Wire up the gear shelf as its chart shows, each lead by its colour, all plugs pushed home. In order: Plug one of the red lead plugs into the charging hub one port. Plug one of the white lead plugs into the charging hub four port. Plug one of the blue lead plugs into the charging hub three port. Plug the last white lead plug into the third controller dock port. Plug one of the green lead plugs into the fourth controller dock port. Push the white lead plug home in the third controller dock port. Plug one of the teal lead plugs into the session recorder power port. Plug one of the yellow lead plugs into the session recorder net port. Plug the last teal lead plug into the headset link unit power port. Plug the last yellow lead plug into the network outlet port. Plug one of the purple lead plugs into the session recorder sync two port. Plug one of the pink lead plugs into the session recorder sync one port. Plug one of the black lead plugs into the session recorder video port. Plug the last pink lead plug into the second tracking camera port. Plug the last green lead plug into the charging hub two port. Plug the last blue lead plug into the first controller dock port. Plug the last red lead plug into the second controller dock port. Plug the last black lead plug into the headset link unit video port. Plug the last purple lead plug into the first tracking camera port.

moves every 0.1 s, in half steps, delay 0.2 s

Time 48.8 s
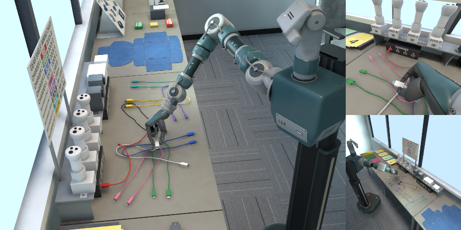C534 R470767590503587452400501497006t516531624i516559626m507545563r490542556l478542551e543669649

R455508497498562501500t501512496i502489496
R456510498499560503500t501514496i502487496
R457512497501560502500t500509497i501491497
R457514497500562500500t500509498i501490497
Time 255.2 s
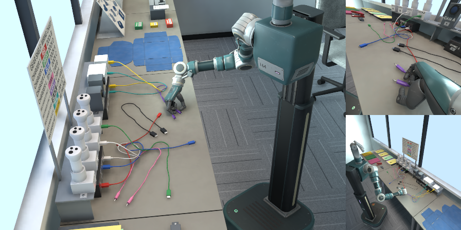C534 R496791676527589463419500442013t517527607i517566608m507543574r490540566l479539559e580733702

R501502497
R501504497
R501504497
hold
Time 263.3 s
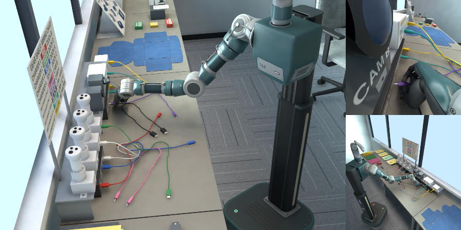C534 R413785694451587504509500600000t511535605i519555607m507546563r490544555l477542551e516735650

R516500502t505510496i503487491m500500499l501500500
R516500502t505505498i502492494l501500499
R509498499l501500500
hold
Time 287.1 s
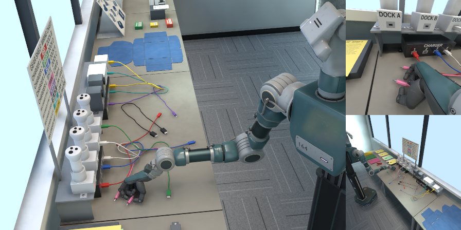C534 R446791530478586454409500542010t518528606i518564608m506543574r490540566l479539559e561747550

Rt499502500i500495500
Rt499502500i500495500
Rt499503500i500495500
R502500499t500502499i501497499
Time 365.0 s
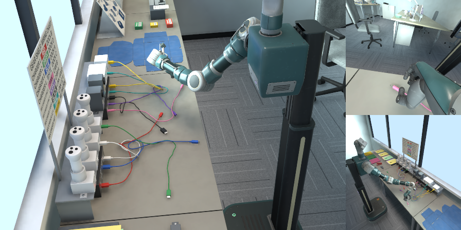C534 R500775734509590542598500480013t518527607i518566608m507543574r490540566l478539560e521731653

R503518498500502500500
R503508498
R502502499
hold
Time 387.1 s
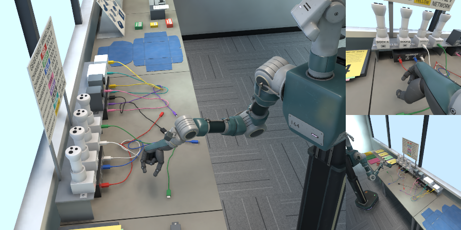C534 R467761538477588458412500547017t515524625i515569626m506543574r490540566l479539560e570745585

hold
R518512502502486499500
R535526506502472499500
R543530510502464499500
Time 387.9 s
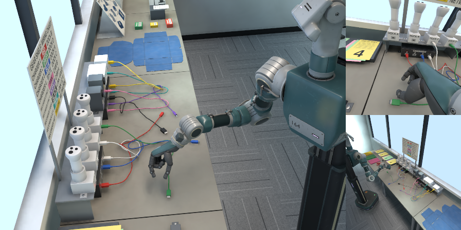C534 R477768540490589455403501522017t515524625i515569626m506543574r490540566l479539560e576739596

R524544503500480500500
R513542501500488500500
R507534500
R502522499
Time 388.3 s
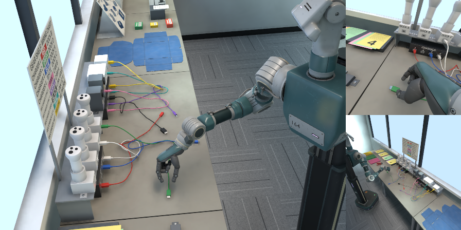C534 R483776541499589455400500503017t515524625i515569626m506543574r490540566l479539560e579731606

R502510499
hold
R502500499
hold
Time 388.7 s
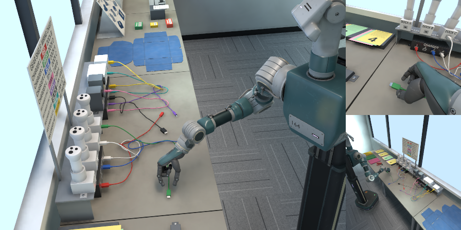C534 R483780541500589455400500502017t515524625i515569626m506543574r490540566l479539560e579731606

hold
R498510494
R498520489
R498526489
R501528490
R502526492
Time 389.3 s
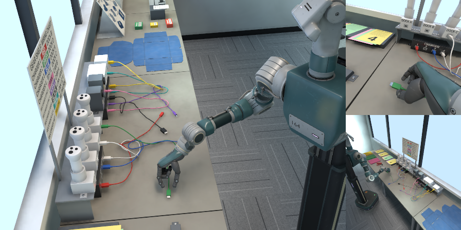C534 R483782541499589455400500502017t515524625i515569626m506543574r490540566l479539560e579732604

R501518494
R501508497
hold
Rt499501500
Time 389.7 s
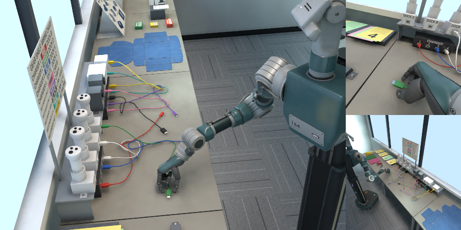C534 R483787539499589455400500502017t515524625i515569626m506543574r490540566l479539560e579734602

hold
Rt499505500i500496500
Rt499506500i500494500
R502502499t499507500i500494500
Rt499507499i500493499
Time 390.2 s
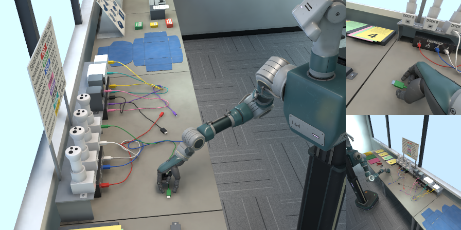C534 R483787539500589455400501502016t516525625i515567626m506543574r490540566l479539560e578734602

Rt499507499i501493499
Rt499506499i501494500
Rt499501499i500499500
Rt500508498i501494498m500500499r500500499l500500499
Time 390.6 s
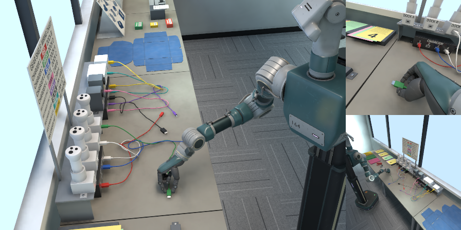C534 R483787539500589455400501502007t516530625i516560625m506543574r490540566l479539560e578734602

R502500499t500515495i502487494m500500497r500500497l501500497
R502490499t501520494i503483493
R502474499t500516495i502487495m500500497r500500497
R502450499t500510497i501492497m500500497r500500497l501500497
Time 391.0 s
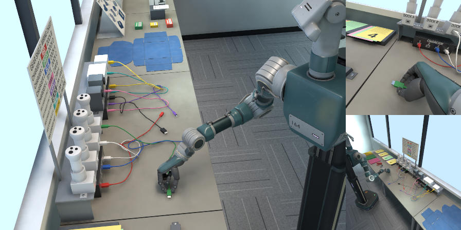C534 R483787539500589455400501502005t516531624i516558625m506544573r490540564l479539558e579734602

R502434499t501507498i501494498m500500497r500500497e489478524
R502446499m500500497r500500497
R501472497m500500497r500500497l500500498
Rm500500497l500500498
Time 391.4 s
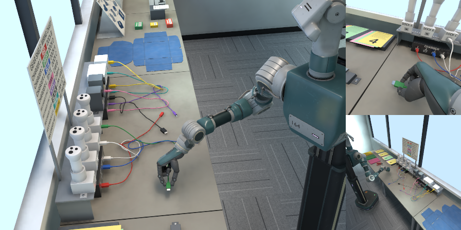C534 R483776539499589455400500502005t516532624i516559625m506544569r490540561l480539555e578732605

hold
R502500499m500500497r500501498l500501498
hold
R500496500
R492476503500510500500m500501498r499501499l500501499
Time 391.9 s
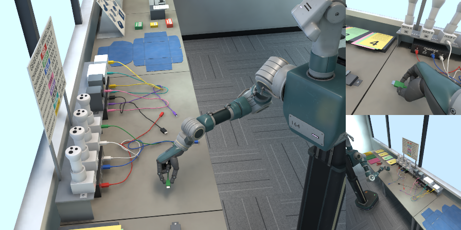C534 R483774539500589455400500502005t516532624i516559625m507544566r491540558l479539553e577730606

R480458506498522501500
R465466512498538501500
R449488517498550501500r500502499l500501500
R443500519498556501500t501508498i501492498
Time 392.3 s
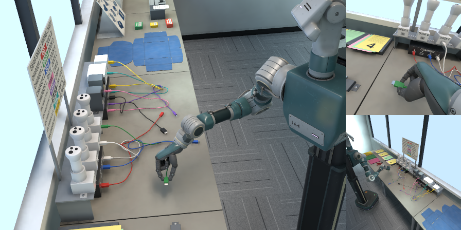C534 R480770540496589454400500509005t516532624i516559625m507545563r490541557l479541551e577732604

R443506519498558501500t501510497i501490497
R445508518498558501500t501512496i501488496e469546410
R445510518498558501500t501514496i502487495
R443512519498558501500t502515495i503485494
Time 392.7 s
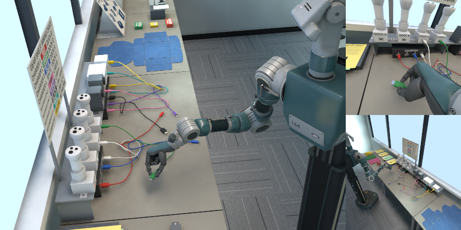C534 R468768544478588458412500547005t516532624i516559625m507545563r490543556l478542551e575744587

R442516522501558502500t502517494i503483493
R445520525501556502500
R446522527499556503500e440502432
R446526531499556503500i503484494e432492452
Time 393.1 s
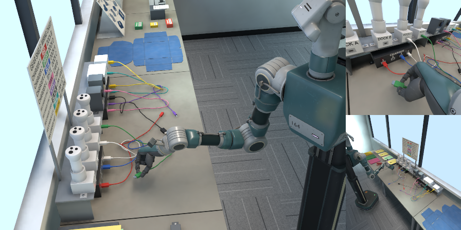C534 R455771549462587470439501579005t516532624i516559625m507545563r490543556l478542551e566751567

R446528534501554502500e428486454
R447528533501546502500e428482457
R447524526501536502500
R453518517501524502500
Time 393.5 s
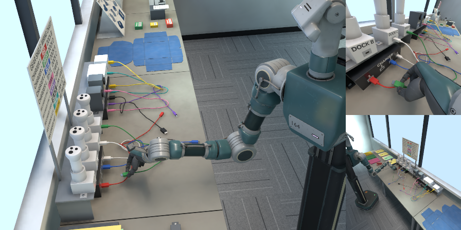C534 R442777556452587488475500597004t516533624i516559625m507545563r490543556l478542551e552750555

R460510508500514500500
R475504502500506500500t502514496i502486495
R488498501t501508498i501491497
R497498499t501506499i500493498
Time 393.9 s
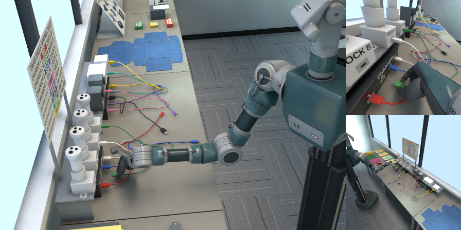C534 R431782560450587497495500600004t516533624i516559625m507545563r490543556l478542551e540746548

hold
hold
hold
hold
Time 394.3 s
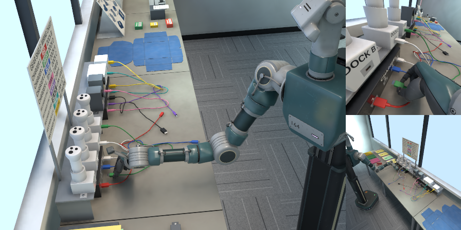C534 R429782561450587498496500600006t517531624i516559625m507545563r490543556l478542551e537745548

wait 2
R504496499
hold
R503498501
hold
R500498500
R491496497500498500500
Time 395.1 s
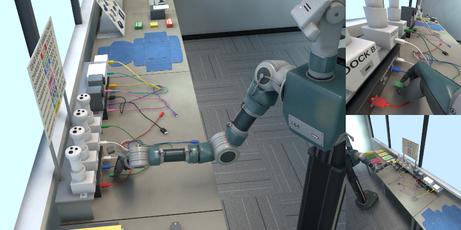C534 R429782561450587498495500600006t517531624i516559625m507545563r490543556l478542551e538745548

R479496494500494500500
R481496496501494502500
R489496498
R496496498
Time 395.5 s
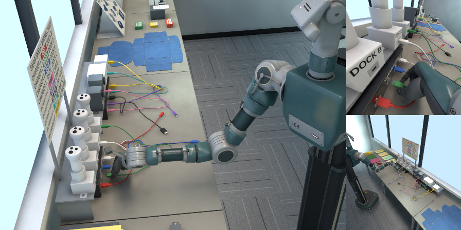C534 R426782560450587497493500600006t517531624i516559625m507545563r490543556l478542551e536744548

R499498498498500501500
hold
R503498501
hold
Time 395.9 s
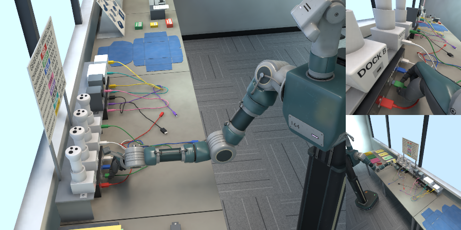C534 R425781560449586496492500600006t517531624i516559625m507545563r490543556l478542551e534743547

hold
R500498500
R497498499
R494498499
R493498497
R496496498500508500500
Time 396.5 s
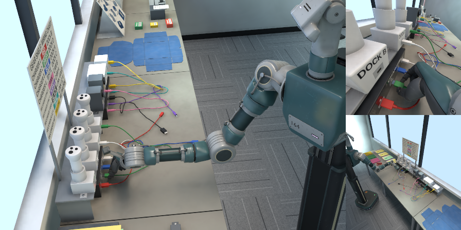C534 R424781560449586496492500600006t517531624i516559625m507545563r490543556l478542551e534743547

R498496497500514500500t501508497i501492497
R498498497500510500500t502510497i502490496
R499498498t502512497i502488496
Rt503513496i502486495
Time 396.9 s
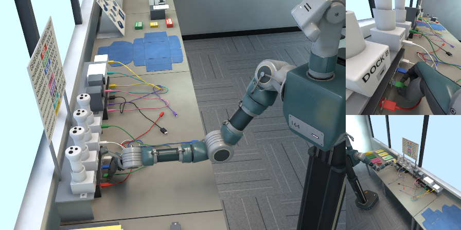C534 R423781560450586499497500600005t515532624i516559625m507545563r490543556l478542551e531741546

Rt503515495i502485494
R500498500500502500500t504520493i504480492
R496496498501508497500t505525490i505475489
R492494496501512494500t505526490i505475488
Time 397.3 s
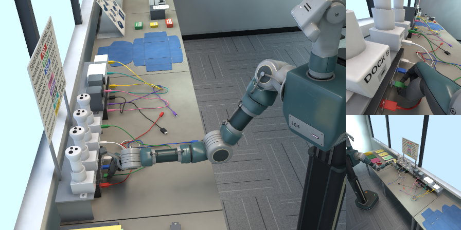C534 R423781560450587499499500600005t515532624i516559625m507545563r490543556l478542551e531741545

R488494493499508496500i503474488
R489496495i505474488
hold
R492496496
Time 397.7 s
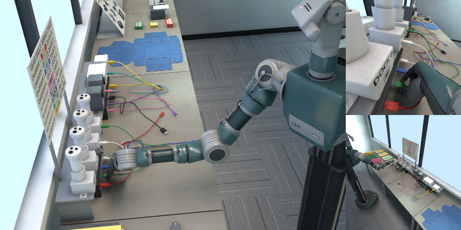C534 R422781559453588502505500600004t514533624i516559625m507545563r490543556l478542551e527738543

hold
Rt508525490
R493498497501500502500t509526489i506472487
R489498495500504500500t509527489i506472486
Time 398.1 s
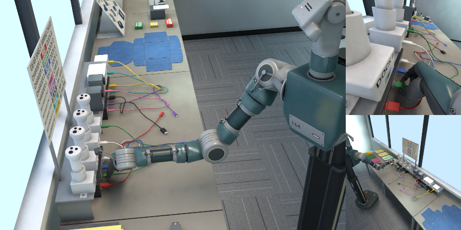C534 R422781559453588502505500600003t513534624i516559625m507545563r490543556l478542551e526737543

R487496494500506500500i506471486
R487496494500506500500
R491498497499504498500
R492496496498504501500
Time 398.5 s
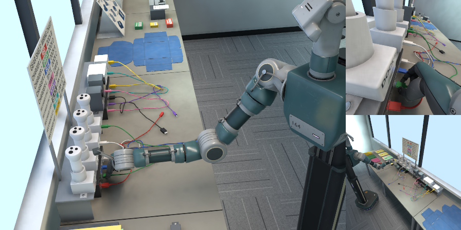C534 R421781559454589504508500600004t515534624i516559625m507545563r490543556l478542551e524736542

R491498497
R491498497500502500500
R491498497500502500500
R491498497
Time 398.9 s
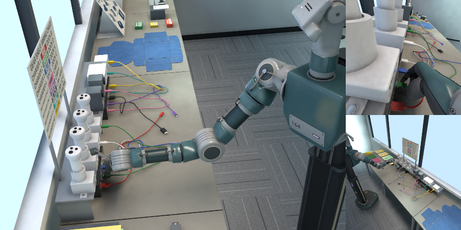C534 R420781559455589505511500599003t515534624i516559625m507545563r490543556l478542551e522734540

R491498497499500503500
hold
Rt509527488
hold
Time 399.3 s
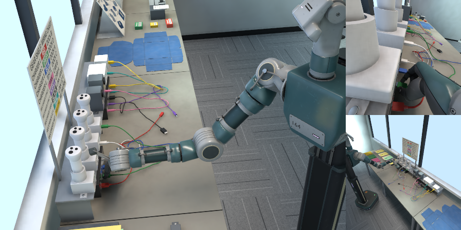C534 R420780559455589506513500599003t514534624i516559625m507545563r490543556l478542551e521733540

R494498499501494502500
R496496501501490502500
R498498501498488501500
R501498502498486501500
R503498501500486500500
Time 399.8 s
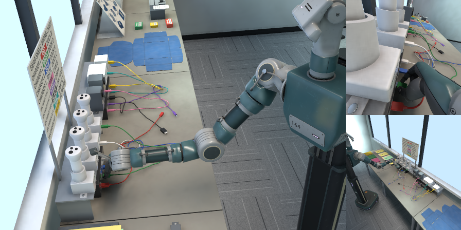C534 R420780559455589504508500600003t515534624i516559625m507545563r490543556l478542551e522734541

R506496501501488502500
hold
hold
hold
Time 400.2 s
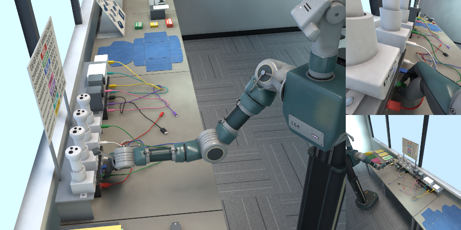C534 R421781559455589500500500600004t518533624i516559625m507545562r490543556l478542551e526737543

R502498499t505524490i505475488
Rt502518494i503480492
Rt496513496i502487495
R501498497t495510497i502490497
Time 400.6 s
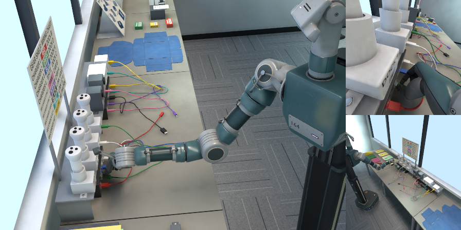C534 R421780559455589500500500600000t522538623i517554623m507545562r490543556l478542551e526737543

Rt495508497i501492497
Rt497505498i501495498
hold
Rt499501500i500498499
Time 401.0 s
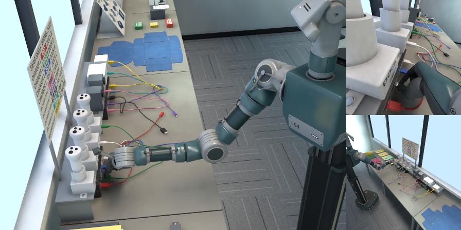C534 R421780559455589500500500600000t517539623i516554624m507545562r490543556l478542551e526737543

Rt499499501i500499500m500500501r500500501
Rt500496500i500503500m500499503r500499502l500499501
Rt499492501i499509501m500499504r500499504l501498505
Rt500489501i499512501m500499509r500498507l500499505
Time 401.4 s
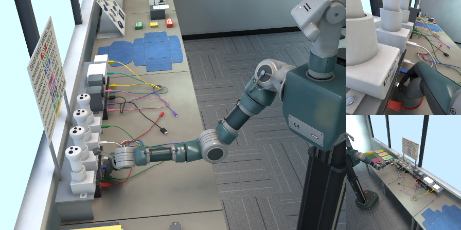C534 R421780559455589500500500600000t516538623i516554624m507545563r490543556l478542551e526737543

Ri499510501r500499505l500499504
R503498501500496500500
R505498504500494500500t500498500m499500502r500500502l500500502
R519500507499494503500m499500502
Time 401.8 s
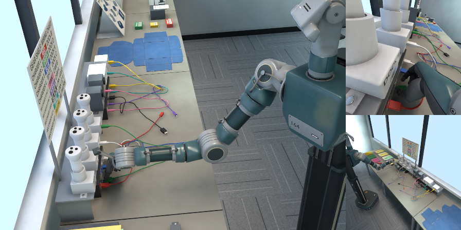C534 R421780559455589500499500600012t515528624i516566625m507543572r490541563l478540556e526737543

R535504506499496506500r500500502
R537508504500496507500r500500502l501500501
R528508503500496507500
R516504502501496504500
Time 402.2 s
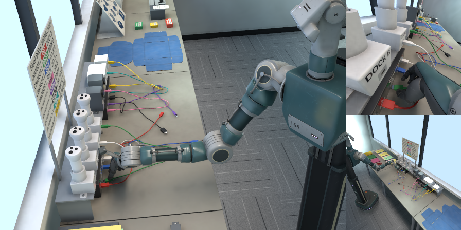C534 R425781560453588497495500600014t515527624i515567625m506543574r490541565l478540558e531741545

Rl500499501
R502498499
hold
R506494498500498500500t500498500i500501500
R519472497501492497500
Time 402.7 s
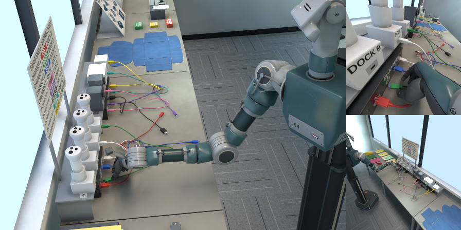C534 R427782560451587497493500600014t515527624i515567625m506543574r490540566l479539559e536744547

R530452494499482496500e526512524
R521454496501474494500
R503472498502470496500
R483494507502472496500
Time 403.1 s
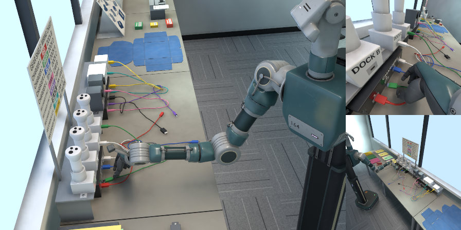C534 R430777559452588493486500599016t515525624i516568625m506544574r490540566l478539559e540746549

R473510513501478497500
R479520512499488498500
R493526504
R500518500
